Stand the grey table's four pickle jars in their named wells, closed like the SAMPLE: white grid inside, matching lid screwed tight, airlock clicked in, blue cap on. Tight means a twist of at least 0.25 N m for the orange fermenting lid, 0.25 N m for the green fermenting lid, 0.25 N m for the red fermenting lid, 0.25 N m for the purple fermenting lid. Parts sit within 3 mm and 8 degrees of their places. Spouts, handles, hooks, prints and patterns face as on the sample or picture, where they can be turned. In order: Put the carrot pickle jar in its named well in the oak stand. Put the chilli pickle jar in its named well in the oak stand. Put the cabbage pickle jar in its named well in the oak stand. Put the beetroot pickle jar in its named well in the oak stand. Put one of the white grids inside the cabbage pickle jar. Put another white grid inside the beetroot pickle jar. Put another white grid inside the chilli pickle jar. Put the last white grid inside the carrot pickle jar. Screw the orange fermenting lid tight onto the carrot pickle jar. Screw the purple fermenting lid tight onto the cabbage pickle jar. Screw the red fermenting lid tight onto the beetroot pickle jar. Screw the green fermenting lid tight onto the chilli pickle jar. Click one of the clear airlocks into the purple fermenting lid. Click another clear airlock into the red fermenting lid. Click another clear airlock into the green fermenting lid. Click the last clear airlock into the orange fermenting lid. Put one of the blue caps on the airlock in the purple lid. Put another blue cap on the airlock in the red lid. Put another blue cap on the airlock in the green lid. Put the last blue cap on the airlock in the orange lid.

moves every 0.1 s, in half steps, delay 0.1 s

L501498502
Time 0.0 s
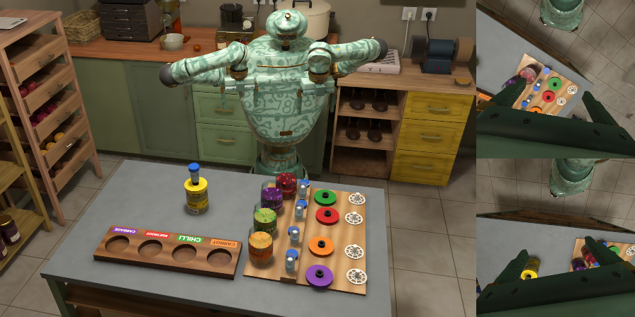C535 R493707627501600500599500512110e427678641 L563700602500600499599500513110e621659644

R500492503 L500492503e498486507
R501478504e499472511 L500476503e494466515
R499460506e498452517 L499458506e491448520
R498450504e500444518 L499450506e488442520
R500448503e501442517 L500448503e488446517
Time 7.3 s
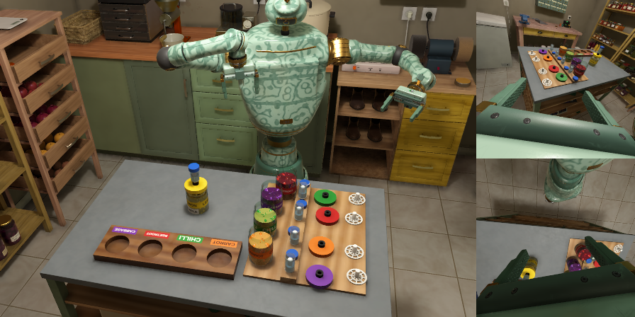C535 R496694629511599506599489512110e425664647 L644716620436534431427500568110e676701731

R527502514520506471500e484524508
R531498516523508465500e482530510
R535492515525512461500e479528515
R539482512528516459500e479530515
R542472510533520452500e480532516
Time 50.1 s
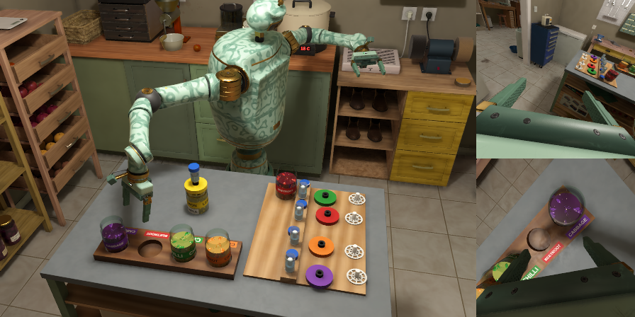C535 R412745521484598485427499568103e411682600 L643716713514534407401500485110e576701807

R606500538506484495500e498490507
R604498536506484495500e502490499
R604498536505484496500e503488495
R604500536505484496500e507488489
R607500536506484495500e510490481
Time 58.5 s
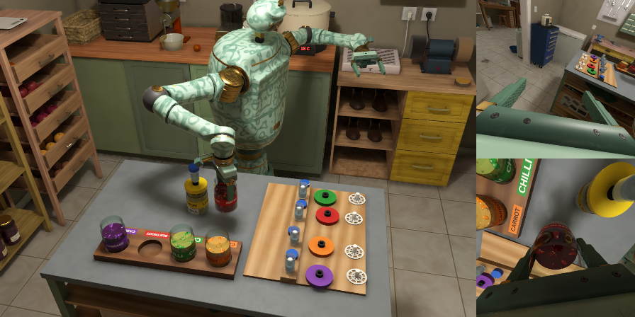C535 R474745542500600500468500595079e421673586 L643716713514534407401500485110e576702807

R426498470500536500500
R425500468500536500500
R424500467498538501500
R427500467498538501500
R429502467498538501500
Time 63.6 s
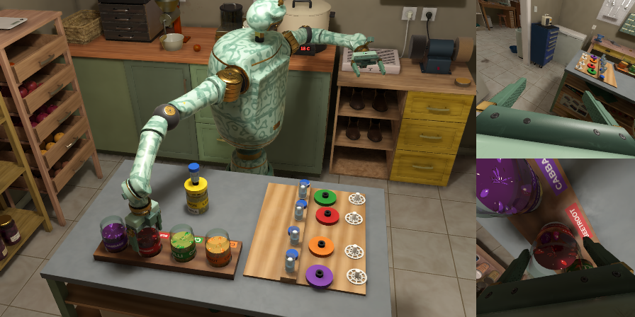C535 R417763507502600499553499585102e431686574 L643716713514534407401500485110e576701807

R500460500
R500440500
R510432502
R526434507498498501500
R544452510498490501494
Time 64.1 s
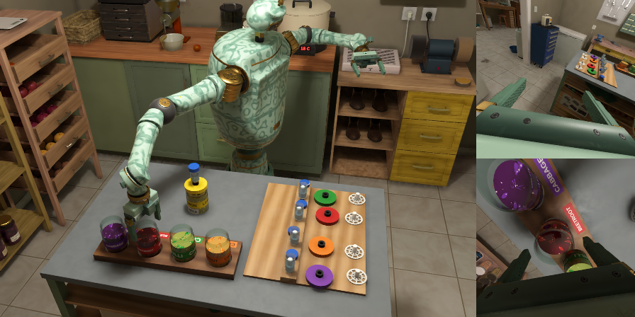C535 R419749507502600499552500585102e427680578 L643716713514534407401500485110e576701807

R559474512500478503500e484488518
R571492514500470503491
R586498517500466503500
R595498521500466503494
R603500522500464503500
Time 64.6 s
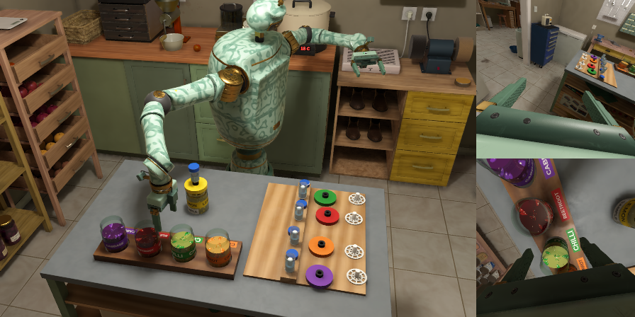C535 R441745512498600497526503597085e424677582 L643716713514534407401500485110e576701807

R606500522500464503495
R609500522501466504500
R606500522503466503494
R606500522501466502500
R607500523500466503495e527518473
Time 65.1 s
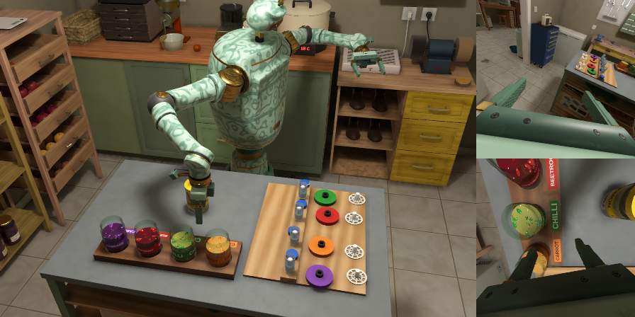C535 R467745517496600497497503600074e428677577 L643716713514534407401500485110e576701807

R606500522500466503500e535526467
R607500521500466503494
R607500521500464503500
R607500523500464503495
R604500523500466503500
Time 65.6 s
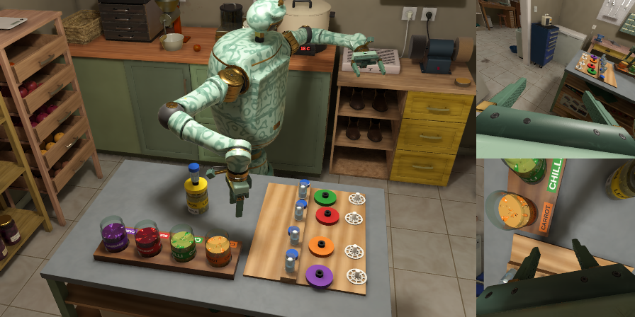C535 R495745523494600494465503594058e440684568 L643716713514534407401500485110e576701807

R606500522498466504494
R606500522498466504500
R606500522500466503494
R609500522501466504500
R606500522500466503495
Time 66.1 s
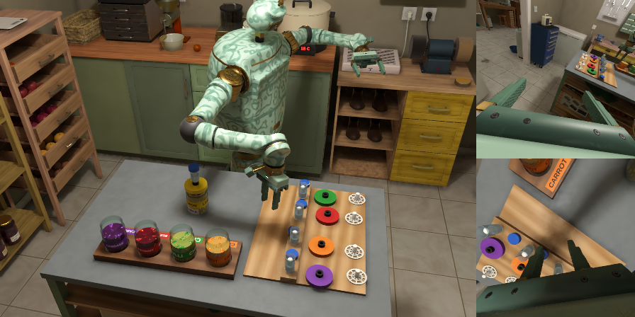C535 R526745529492599491435501576041e460692558 L643716713514534407401500485110e576701807

R607504523498466504500
R606508522498466504495
R603514522498464504500
R606518522498464501500
R606524522497464500500
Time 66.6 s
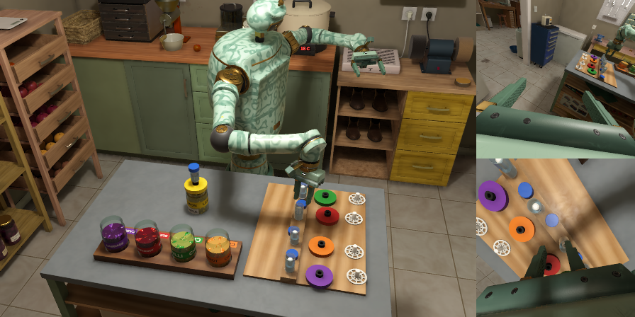C535 R554748535492599487414500552036e486699556 L643716713514534407401500485110e576701807

R602530520496466501500
R599538520496464501500
R599542520496464501500
R596544520496466498500e583522532
R596544520496466498500
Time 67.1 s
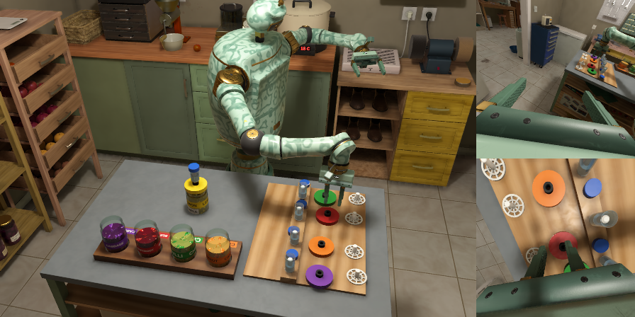C535 R578757539495598483403499525036e510706563 L643716713514534407401500485110e576701807

R591540516494468499500
R575532513496474498500
R550520508497482500500
R527510504499490498500
R508502501499496498500
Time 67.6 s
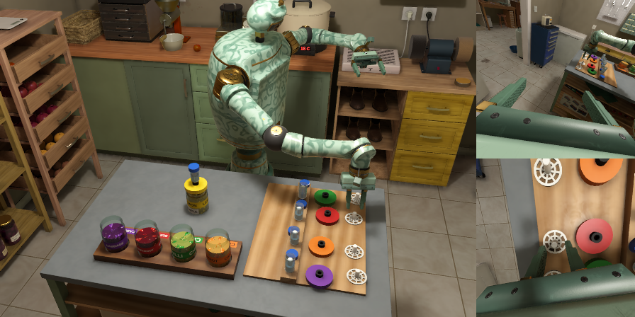C535 R595764543498598480400499505036e526708573 L643716713514534407401500485110e576701807

R500500497
hold
hold
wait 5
R497500500
hold
